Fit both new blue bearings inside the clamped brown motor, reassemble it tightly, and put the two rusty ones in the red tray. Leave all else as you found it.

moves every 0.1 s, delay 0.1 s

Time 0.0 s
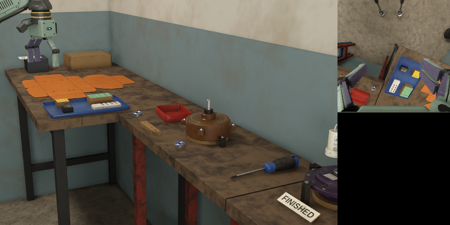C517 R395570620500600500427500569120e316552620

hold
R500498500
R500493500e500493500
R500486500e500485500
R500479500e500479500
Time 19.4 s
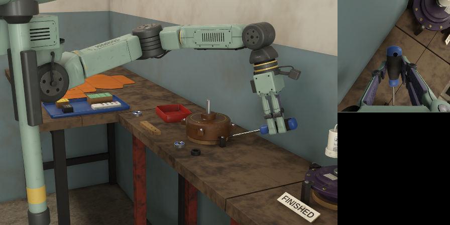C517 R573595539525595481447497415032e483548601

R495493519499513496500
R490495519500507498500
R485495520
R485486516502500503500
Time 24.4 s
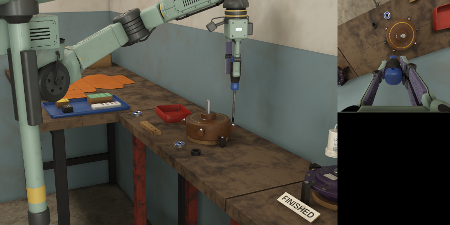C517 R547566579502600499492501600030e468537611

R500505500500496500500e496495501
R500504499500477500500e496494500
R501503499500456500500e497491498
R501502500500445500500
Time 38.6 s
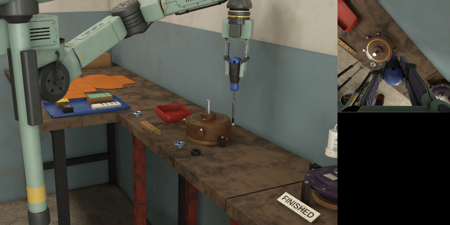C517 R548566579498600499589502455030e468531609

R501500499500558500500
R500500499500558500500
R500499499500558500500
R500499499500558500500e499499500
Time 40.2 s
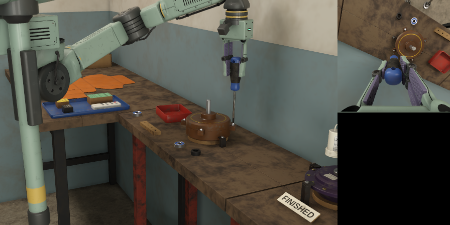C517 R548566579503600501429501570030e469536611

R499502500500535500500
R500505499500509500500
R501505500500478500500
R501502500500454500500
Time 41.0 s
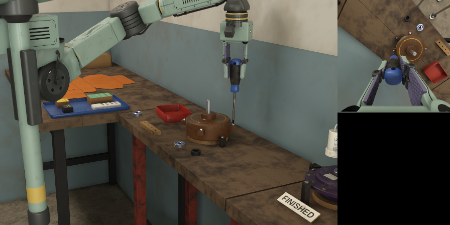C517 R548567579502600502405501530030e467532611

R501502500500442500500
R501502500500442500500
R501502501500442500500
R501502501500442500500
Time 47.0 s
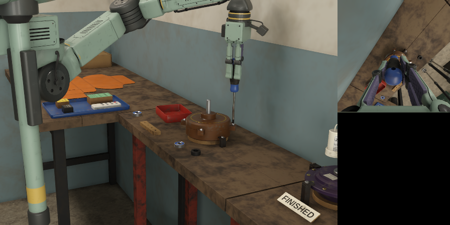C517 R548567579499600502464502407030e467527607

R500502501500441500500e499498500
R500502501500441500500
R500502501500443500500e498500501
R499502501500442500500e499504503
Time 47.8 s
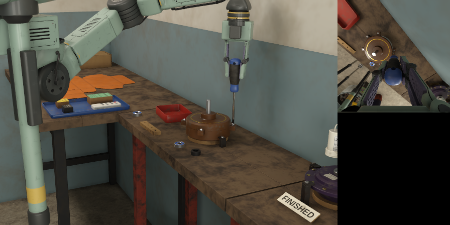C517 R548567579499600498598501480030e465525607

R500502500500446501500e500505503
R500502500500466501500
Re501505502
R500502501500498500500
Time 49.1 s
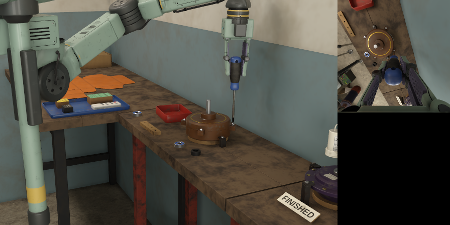C517 R548566580499600498600501497030e466528609

R500500500500558500500
R501500500500559500500
R501500499500557500500
R501500499500558500500
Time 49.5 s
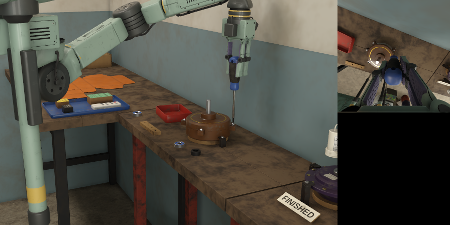C517 R548566580498600499562501422030e469532609

R500499499500557500500
R500500499500557500500e501499499
R500500499500557500500
R500499500500559500500
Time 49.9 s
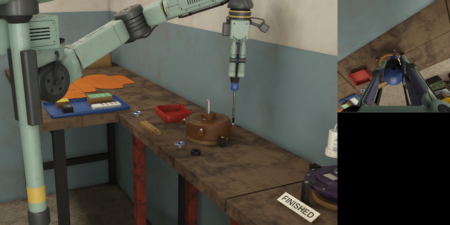C517 R549566579498600502481501402030e470534609

R500500500500557500500
R500500499500558500500e496495501
R499500499500558500500
R499499499500558500500
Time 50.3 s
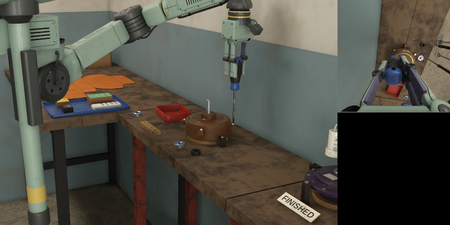C517 R549566579500600503413501450030e470535609

R499500499500558500500e498503503
R499500500500558500500e496496502
R499499500500558500500
R499500501500558500500
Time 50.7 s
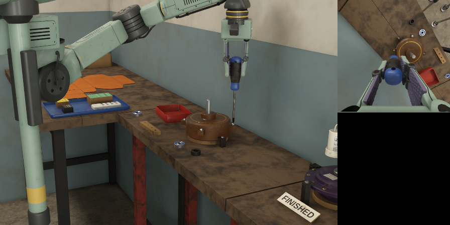C517 R548565579502600502406501534030e468535610

R499501501500558500500e499501502
R499500501500555500500e497496501
R499502500500535500500
R500505499500509500500
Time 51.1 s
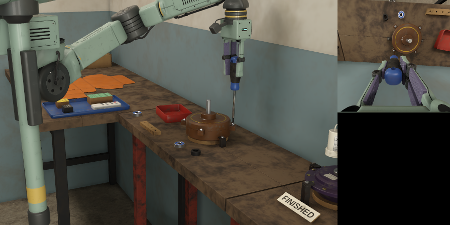C517 R548566579503600500459502591030e467535611

R501505500500478500500
R501502499500455501500
R501502499500445500500
R501502500500442500500
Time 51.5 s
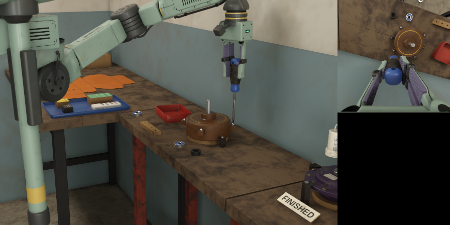C517 R548567579503600501427501568030e467534611

R501502500500441500500
R501502500500441500500e501495496
R501502500500443500500
R501502501500442500500
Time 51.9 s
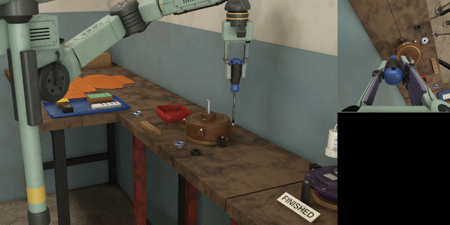C517 R548567578501600503401502487030e467530609

R501502501500442500500
R500502501500443500500
R500502501500441500500
R500502502500443500500e499499500
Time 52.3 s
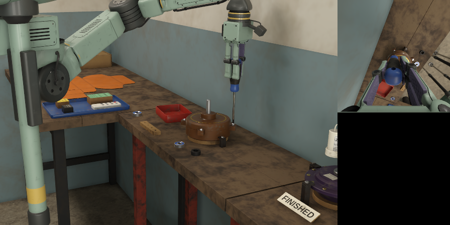C517 R548567579499600503445502416030e466526607

R500502502500442500500
R500502501500442500500
R500502501500441500500e501502501
R500502501500441500500
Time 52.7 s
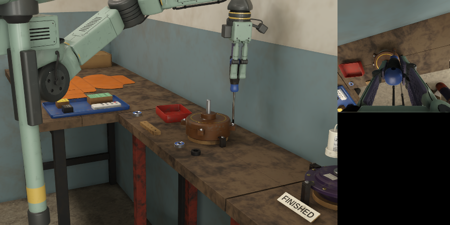C517 R548567579498600501528502404030e466524606

R500502501500441500500e500506504
R499502501500442500500
R499502501500442500500e497501503
R499502500500443500500e496503504
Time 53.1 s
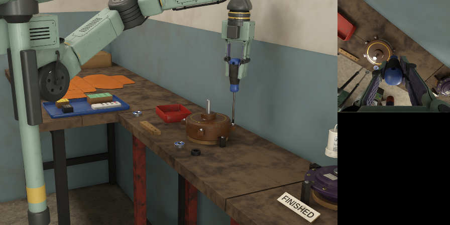C517 R548567579498600499592501460030e466525607

R499502500500443500500e498504504
R499502500500446500500
R500502500500465500500
hold
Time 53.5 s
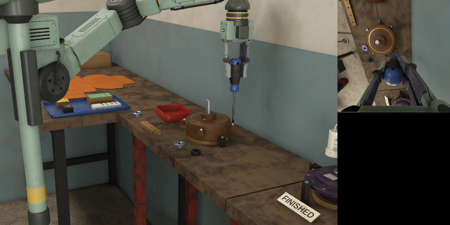C517 R548567579500600498593501537030e464525608

R500502500500498501500
R500502501
hold
hold
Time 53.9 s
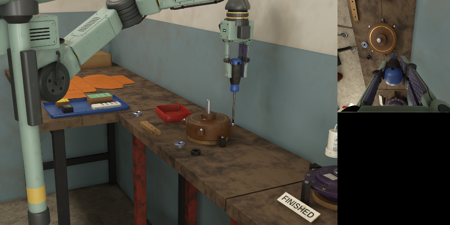C517 R548567579500600498591501542030e464524608

R500500500
R500499500
R500498500
hold
R500497500
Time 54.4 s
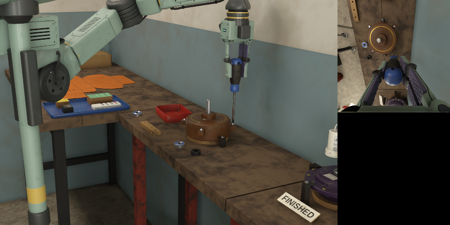C517 R548567579499600498591502542030e464524608

R500497500
R500497500
R500498500
R500498500
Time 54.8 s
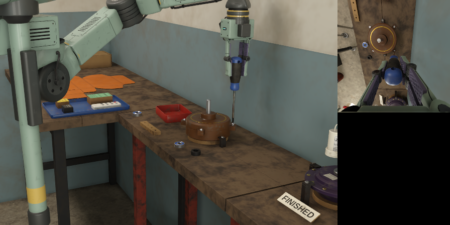C517 R548566579499600498591502542030e464524607

R500497500
R500491500
R500487500500504499500
R500487500500523499500
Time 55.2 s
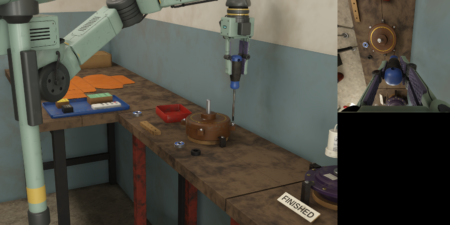C517 R548564579499600498591502541030e464523607

R500490502500543500500
R497495508500552501500
R493499516500554500500
R487500527500554500500
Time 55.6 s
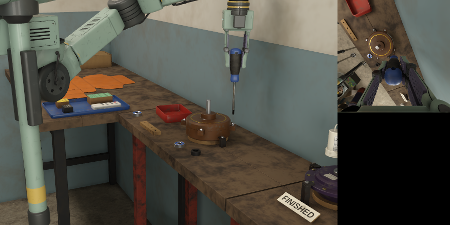C517 R547559581498600498599502489030e466525607

R483500536500554500500e487513519
R482500540500555500500e484514520
R483500538500554501500e484512517
R486500530501554501500
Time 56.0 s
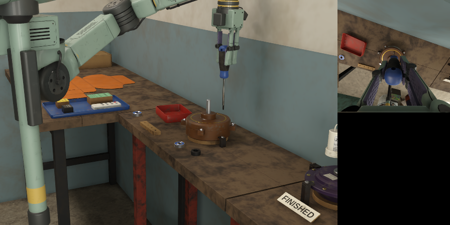C517 R541559595498600499560501420030e460530614

R490500521500555500500e487500508
R495500509500554500500e491497504
R498499502500556500500
R500500499500555500500
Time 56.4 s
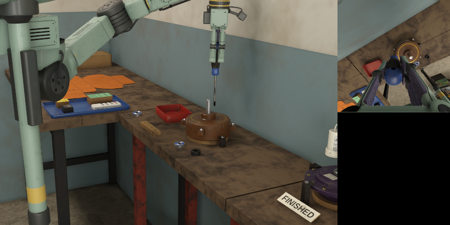C517 R536559604498600501484501401030e455531618

R500500499500555500500e497497500
R500499499500554500500
R499499499500555500500
R500500499500555500500e497501502
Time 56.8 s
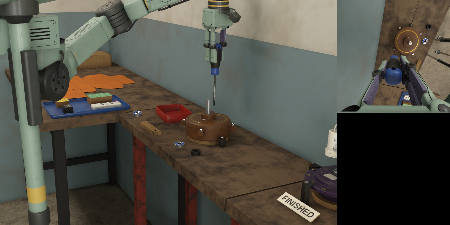C517 R536559604500600503417501445030e454532619

R499500500500555500500e495497501
R499499500500555500500
R499501500500554500500e499505503
R500506500500554500500e495501503
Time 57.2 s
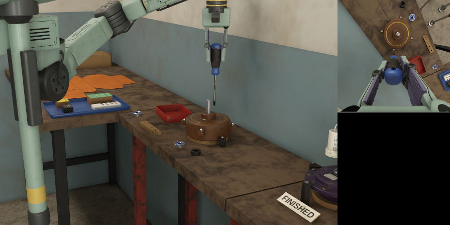C517 R536559604502600502403502524030e453533620

R499510501500555500500e496504504
R499512501500555500500
R500512500500551500500e498504503
R500507500500533500500e495497501
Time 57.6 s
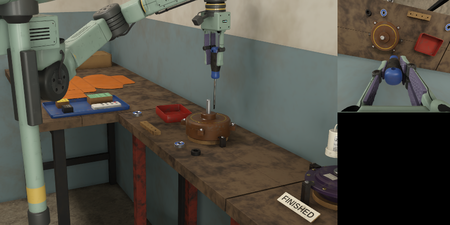C517 R535563604503600500450502587030e452536622

hold
R499499500500502500500
R500500500
hold
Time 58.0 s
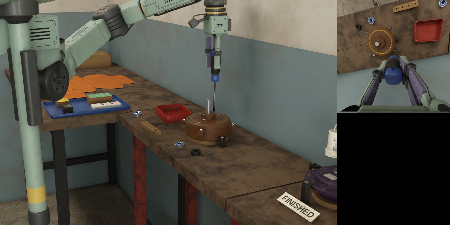C517 R535565604502600499477502597030e451535622

hold
R501502500
R502504500
R501506500
R500506500500496500500
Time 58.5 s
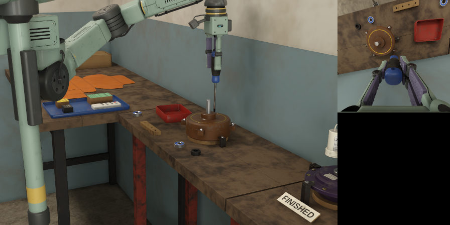C517 R536566604502600499477502597030e451535622

R500505500500477500500
R501503500500456500500
R501502499500445500500
R501501499500443500500
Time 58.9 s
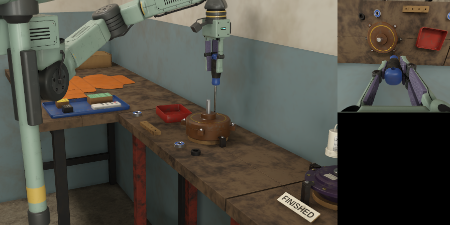C517 R536568604503600500447501585030e450534622

R501501500500445500500
R501502500500444500500
R501502500500444500500
R501502501500443500500
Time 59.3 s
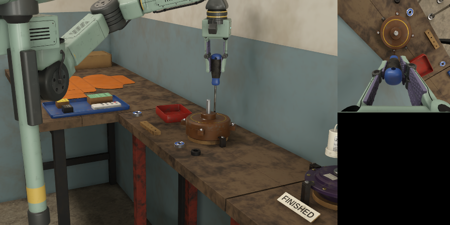C517 R536568604502600502401501516030e449529620

R501502501500443500500e502496497
R501502501500443500500
R500502501500444500500e502499498
R500502501500443500500e503503500
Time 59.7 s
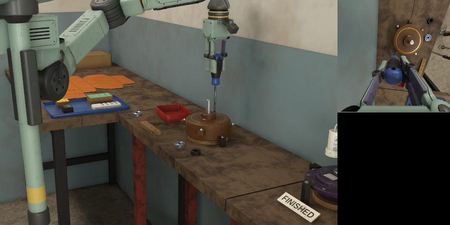C517 R537568604500600503422501437030e450526618

R500502501500444500500
R500502501500443500500e503499499
R500502501500444500500e502503501
R500502501500443500500
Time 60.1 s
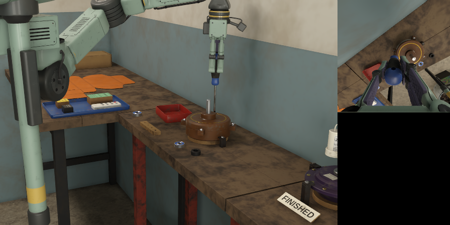C517 R537568604498600501495501400030e451525617

R500502500500443500500e500502501
R499502500500445500500
R499502500500444500500e498501502
R499502500500443500500e499504503
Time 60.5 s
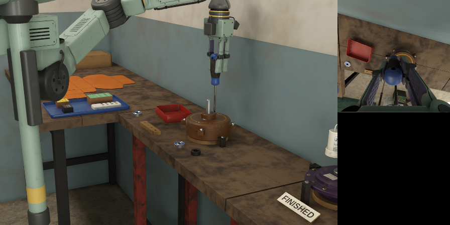C517 R536568605498600499571501430030e450525617

R500502500500444500500
R500502500499444500500e498503503
R499502500500444500500e497504504
R499502500500448500500e498506505
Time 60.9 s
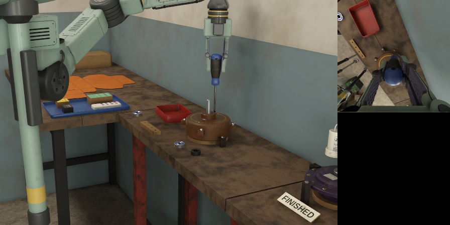C517 R536568605499600498600501507030e449526618

R500502500500467500500
hold
R500502500500498500500
hold
